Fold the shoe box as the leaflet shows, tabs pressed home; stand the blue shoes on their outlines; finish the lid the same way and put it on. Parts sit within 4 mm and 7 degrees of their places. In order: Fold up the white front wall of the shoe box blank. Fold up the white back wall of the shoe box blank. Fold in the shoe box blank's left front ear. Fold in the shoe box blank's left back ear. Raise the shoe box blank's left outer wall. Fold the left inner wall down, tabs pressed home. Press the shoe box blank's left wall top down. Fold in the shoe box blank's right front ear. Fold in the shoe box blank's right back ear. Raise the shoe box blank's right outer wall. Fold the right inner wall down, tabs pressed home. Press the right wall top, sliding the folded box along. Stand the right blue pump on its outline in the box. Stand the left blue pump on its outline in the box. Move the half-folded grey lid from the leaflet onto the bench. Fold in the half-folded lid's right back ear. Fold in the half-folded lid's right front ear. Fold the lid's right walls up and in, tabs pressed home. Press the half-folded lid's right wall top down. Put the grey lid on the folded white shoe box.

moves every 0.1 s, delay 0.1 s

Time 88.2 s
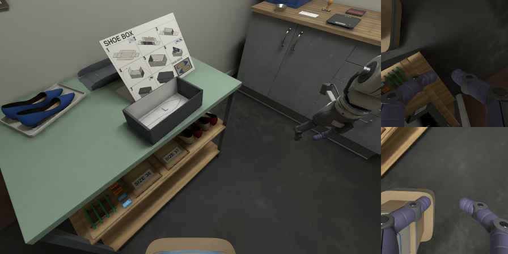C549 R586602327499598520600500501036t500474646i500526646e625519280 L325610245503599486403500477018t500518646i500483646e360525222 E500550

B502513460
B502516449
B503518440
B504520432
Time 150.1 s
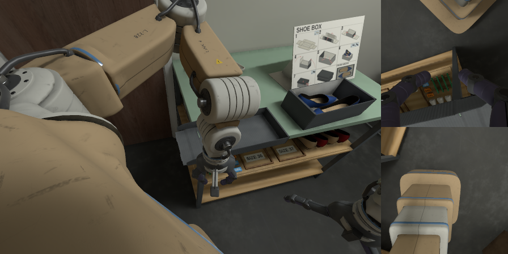C549 R583625270501600499566499424126t500398626i500601629e603531227 L518622301507600500400507507036t500527646i500474646e494533346 E549550

B535477588
B534478587
B535477589
B534477588
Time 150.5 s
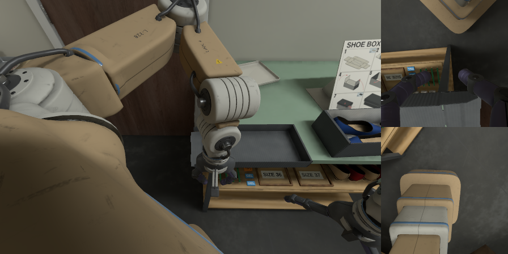C549 R583625270501600499566499424126t500398626i500601629e602531227 L517622301507600500400507507036t500527646i500474646e494533346 E549550

B534477586
B534477587
B532479582
B532479581
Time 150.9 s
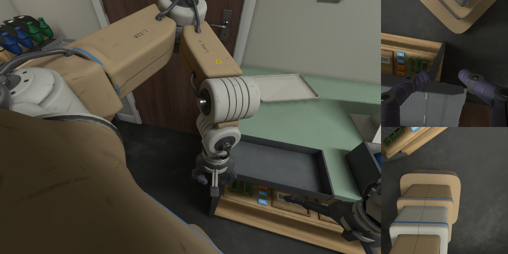C549 R583625270501600499566499424126t500398626i500601629e602531227 L517622301507600500400507507036t500527646i500474646e494533346 E549550

B531479578
B529480576
B527481571
B526482565
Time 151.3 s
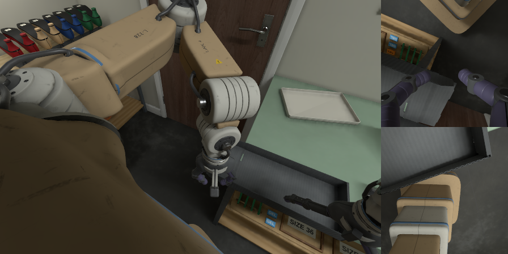C549 R583625270501600499566499424126t500398626i500601629e602531227 L517622301507600500400507507036t500527646i500474646e494533346 E549550

B524483561
B522485557
B519487550
B517488543
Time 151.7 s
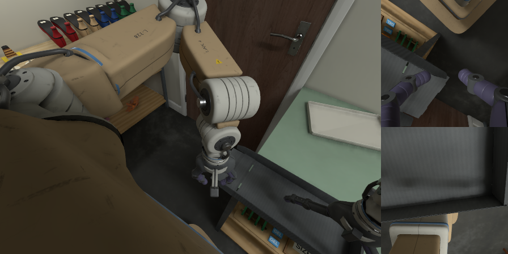C549 R583625270501600499566499424126t500398626i500601629e602531227 L517622301507600500400507507036t500527646i500474646e494533346 E549550

B514490537
B511492530
B509493524
B507495518
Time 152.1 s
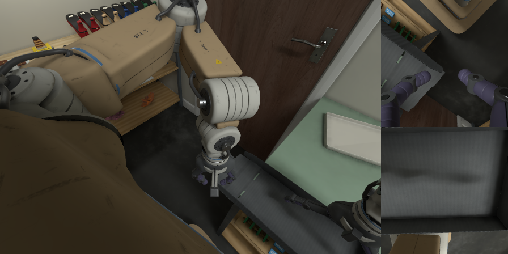C550 R582625270501600499566499424126t500398626i500601629e602531227 L517622301507600500400507507036t500527646i500474646e494533346 E549550

B503497509
hold
hold
hold
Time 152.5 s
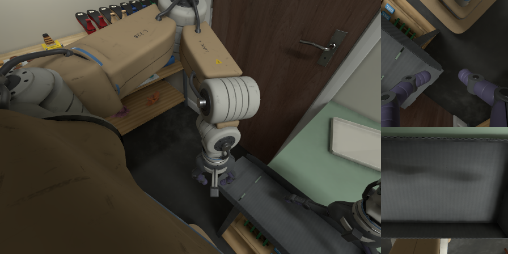C550 R583625270501600499566499424126t500398626i500601629e602531227 L517622301507600499400507507036t500527646i500474646e494533346 E549550

hold
hold
E487500
E461500
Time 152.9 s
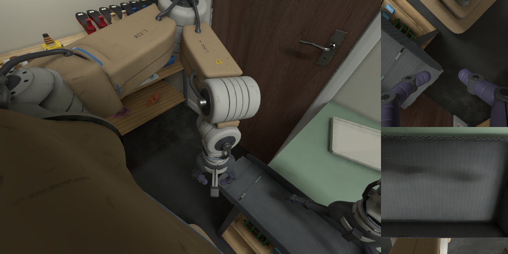C550 R583625270501600499566499424126t500398626i500601629e602531227 L517622301507600499400507507036t500527646i500474646e494533346 E549550

E426500
E394500
E374500
E368500
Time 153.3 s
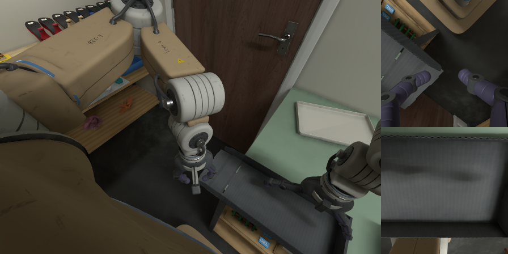C550 R571625288501600499582499442126t500398626i500601629e600531251 L500622303507600501402507483036t500527646i500474646e467533341 E536550

E379500
E405500
E441500
hold
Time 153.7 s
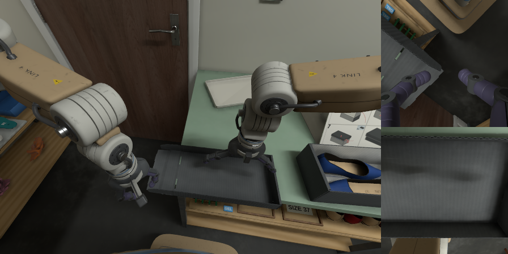C550 R534625315501600500600499490126t500398626i500601629e577531298 L465622293505600504423507436036t500527646i500474646e417533309 E506550

hold
hold
hold
hold
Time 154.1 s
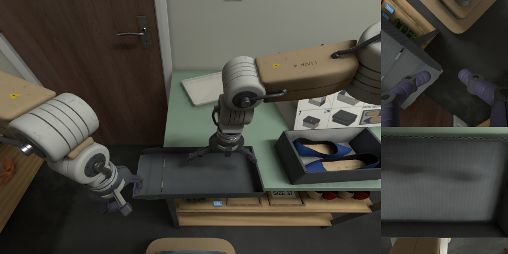C550 R525625318501600500600499500126t500398626i500601629e570531305 L458622289505600505430507429036t500527646i500474646e410533300 E500550

hold
R499516498500499500500 L501499499501522501500e501489500
R497532497500498500500 L501499499502543502500
R497539496500498500500 L501498499503553503500
R498537497 L500499498503555503500
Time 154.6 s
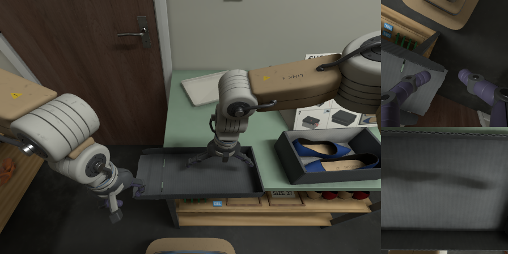C550 R524634317502600500600498502126t500398626i500601629e568536305 L458623289505600505408507460036t500527646i500474646e410531300 E500550

R500531498 L500499499503555503500
R501523499 L500499499502554503500e497498500
R501512499 L501498499502553502500
L501498499503554502500
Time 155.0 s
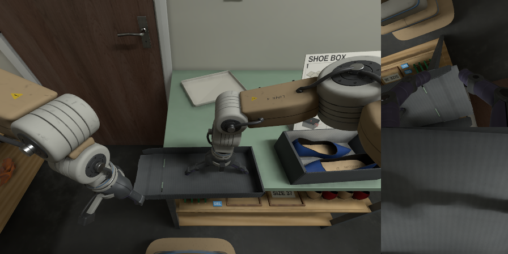C550 R524645317501600500600499503126t500398626i500603628e566545305 L458623289505600505407503537036t500527646i500474646e410531301 E500550

L501499500503555503500
L500499500503555503500
L501499499503554503500e502497500
Ri500499501 L501499499503553503500
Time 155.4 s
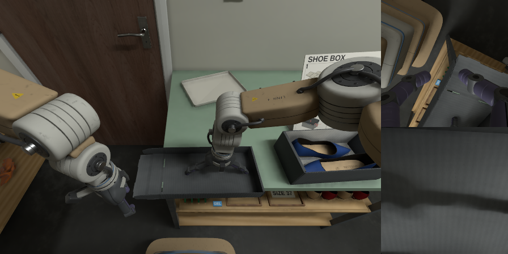C549 R523645318501600500600499503126t500398626i500603628e566545305 L458623289505600505461498592036t500527646i500474646e410531301 E500550

Rt500501500 L501498499503553503500
L501498499503554502500
L500499499502553502500
Ri500498502 L500499499503555503500e500497500
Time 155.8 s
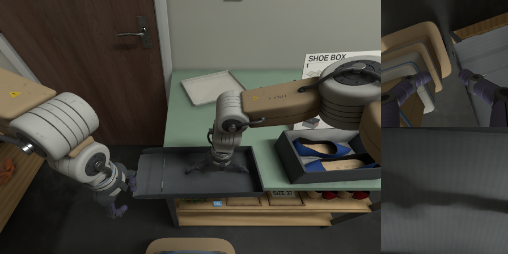C549 R523645318500600500600500503126t500399626i500604627e566545305 L459622289505600505537494593036t500527646i500474646e411530301 E500550

Ri500497502 L501499499503554503500
Rt500499500 L502498499503554503500
Ri500496503 L501499499503554503500
L501499499503550502500
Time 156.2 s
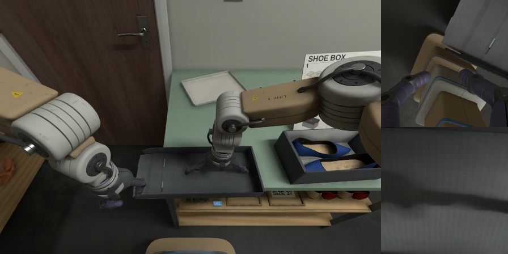C549 R523645318501600500600499503126t500398626i500603628e566545305 L458623289505600505592494540036t500527646i500474646e411530301 E500550

L501499499501532501500
hold
Ri500497502
hold
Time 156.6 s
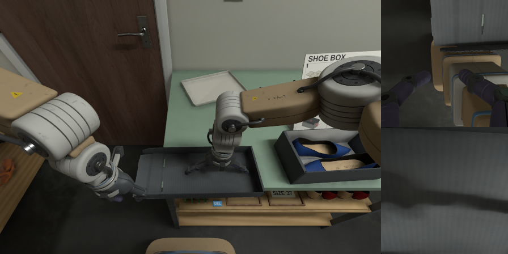C549 R524645318501600500600499503126t500398626i500603628e566545305 L459623289505600504600495502036t500527646i500474646e411530301 E500550

L500499499500500502500e505495501
Rt500501501 L500499497498500507500e520488504
L499502496496499512500e535487505
L499518498497499509500e529505505
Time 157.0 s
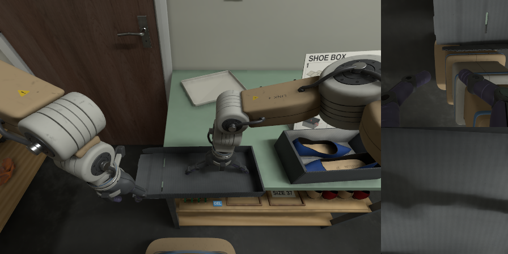C549 R524644318501600500600499503126t500398626i500602629e566545305 L458623288499600502600501503036t500527646i500474646e414528302 E500550

L499533504
Rt500502501 L497529518
L498514532500500500500
L507504539
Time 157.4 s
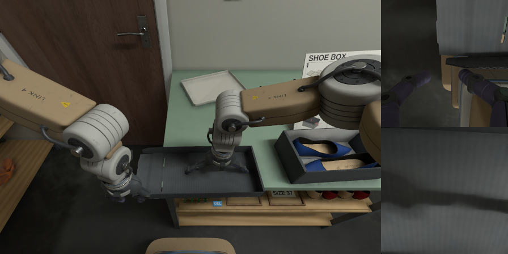C549 R524644318501600500600499503126t500398626i500602629e566545305 L457633293493600500600507503036t500527646i500474646e420533303 E500550

L518500538
L530498530
L539498520
L545499506
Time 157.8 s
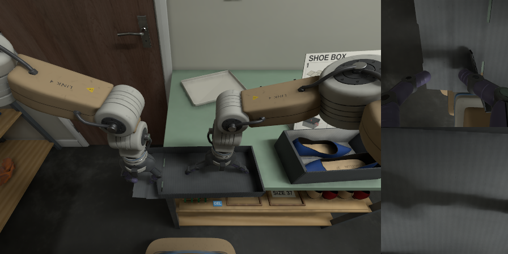C549 R524644317501600500600499503126t500398626i500602628e566545305 L466634308493600499600507503035t500526646i500474646e425534304 E500550

L543499492
L538499477
L530499469
L517499477
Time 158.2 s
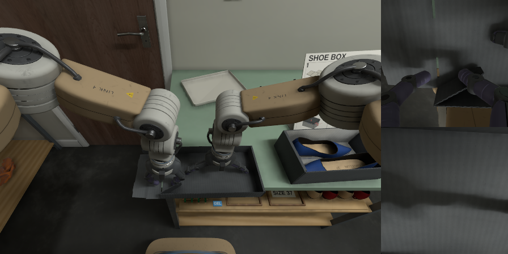C549 R523644317501600500600499503126t500398626i500602628e566545305 L482634303493600500600507503035t500526646i500474646e441536304 E500550

L504498493
L487495513
L473492527
L462490525
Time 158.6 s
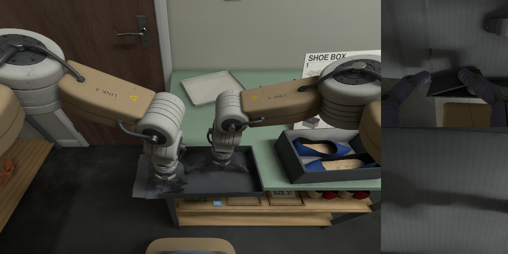C549 R523644318501600500600499503126t500398626i500602628e566545305 L481633304493600500600507503035t500526646i500474646e443536304 E500550

L457490517501500500500e461486501
L461490519504500500500
L469489527508501501500
L476489536511501501500e479495498
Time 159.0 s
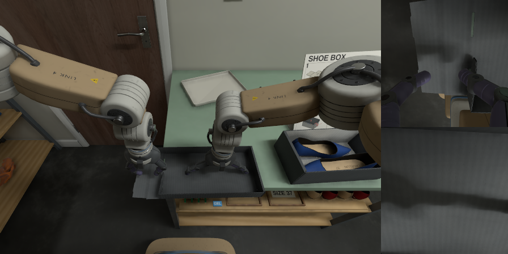C549 R524645318501600500600499503126t500398626i500602628e566545305 L465629313493600504600507503035t500526646i500474646e428531304 E500550

Rt500501501 L482489542512501501500
L486493547509500500500
L491498549504500500500
L494503546
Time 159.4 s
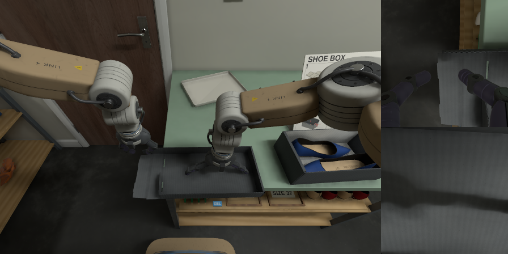C549 R524645318501600500600499503126t500398626i500602628e566545305 L457627332493598517600507504035t500526646i500474646e421529303 E500550

L495508537
L497516508
L499520479
L505515459
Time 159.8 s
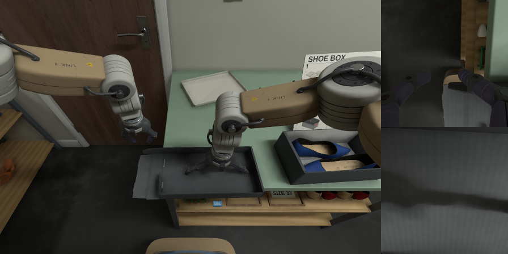C550 R523645317501600500600499503126t500398626i500602628e566545305 L455632341492598517600507503035t500526646i500474646e424533304 E500550

L513505453
Rt500502501i500497502 L527500460
L539499471
L547499488
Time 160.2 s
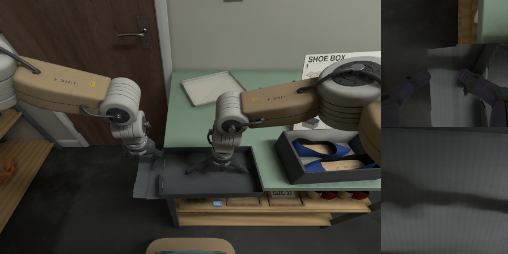C549 R524645318501600500600499503126t500399626i500602628e566545305 L463635325493598518600507503035t500526646i500474646e424536304 E500550

Rt500502501 L549499503
L542499520502500500500
L533499529505500500500
L518498522
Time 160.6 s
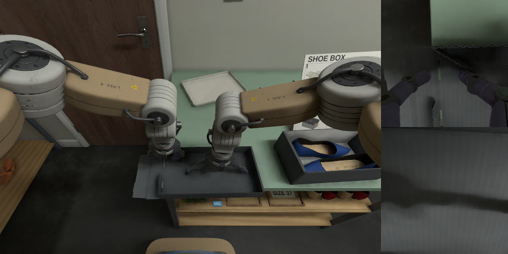C549 R523645318501600500600499503126t500399626i500603628e566545305 L481635329492598519600507504035t500526646i500474646e441538304 E500550

L504498506503500499500
Rt500501502 L488498486504497494500
L476496471507494489500e449494507
L467495470507492485500
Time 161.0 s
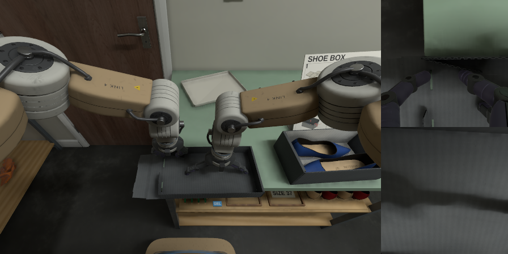C549 R523645317501600500600499503126t500398626i500602628e565545305 L481634329496597525600502507035t500526646i500474646e442538303 E500550

L462495476506491485500
L461496483504490485500
Rt500503502 L464498483503490485500
L470500475501490485500
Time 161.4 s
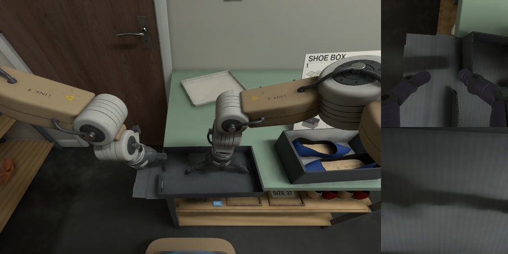C549 R524645318501600500600499503126t500397626i500602629e566545305 L466632320513593534596479519035t500526646i500474646e416537303 E500550

Rt500503502i500498502 L475502465500490486500
Rt500503502 L481505459498490485500
L486508459498490485500
L492511459497489485500
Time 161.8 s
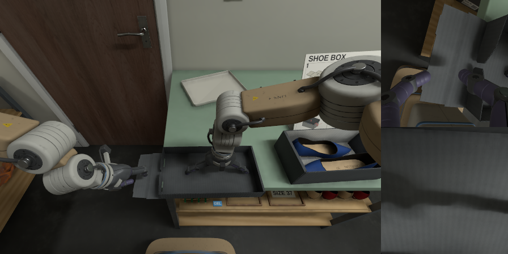C549 R523645318500600500600500503126t500399626i500604627e566545305 L457634306528589536585460533035t500526646i500474646e391544292 E500550

L497513460497490485500
Ri500495504 L501514463498490485500e465536441
L502515468501490486500
L503515481507491489500
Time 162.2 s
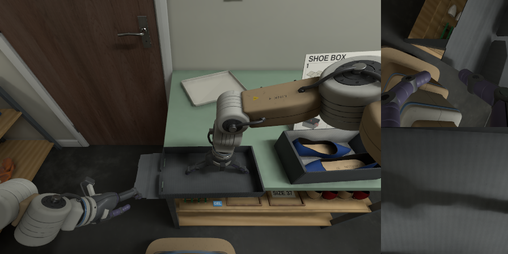C549 R524645318500600500600500503126t500399626i500604628e567545305 L457640290540583539569445547035t500526646i500474646e374560270 E500550

Ri500495504 L503518491512492492500
Rt500502502 L504520496516491494500
Ri500495504 L505520497517490495500
Rt500502502 L506520497517490495500e529545479
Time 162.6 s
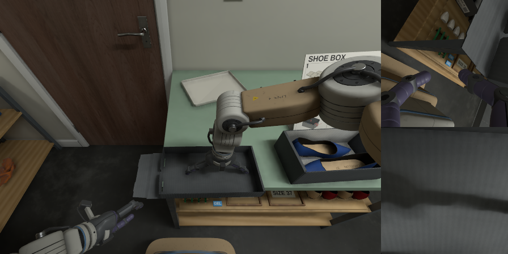C549 R524645318501600500600499503126t500399626i500603628e567545305 L458648286542572555557431545035t500526646i500474646e374577252 E500550

Rt500502502i500494504 L508518497516491494500e530538486
L508511498512494496500e523526491
hold
hold
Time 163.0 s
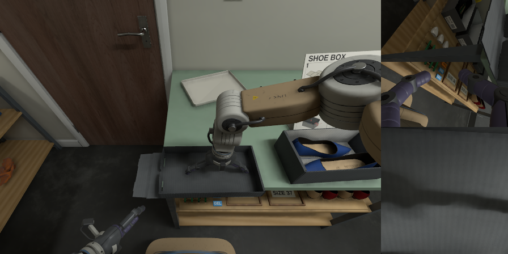C549 R524644318501600500600499503126t500398626i500602629e566545306 L459653286539558571549421538035t500526646i500474646e384591246 E500550

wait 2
Ri500496503
hold
L502499500
Rt500503502
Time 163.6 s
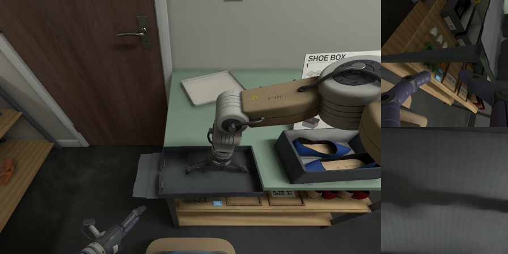C549 R524645318501600500600499503126t500398626i500602629e566545306 L459653286539558572548421537035t500526646i500474646e385592245 E500550

hold
hold
L502499517
L503496531500501500500
Rt500503503 L502483527498504502500
